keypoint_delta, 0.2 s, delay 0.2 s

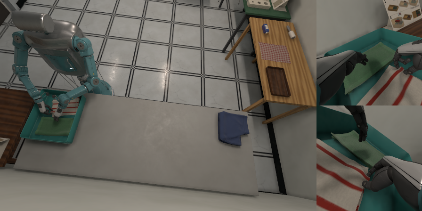R -926 1372 484, 20 98 1, 6 0 -100, 6, tips 16 33 124, 16 65 125, 7 43 73. L -811 1314 446, -40 90 17, 25 -7 97, 0, tips 31 -94 88, 21 -107 120, 4 -106 125. Base. Camera 2195, 6 92 38, 100 -6 0

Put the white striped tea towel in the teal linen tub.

R500492500500500505500500496t500497500i500500500m500500499 L500500500t488606534i501502501m500501500
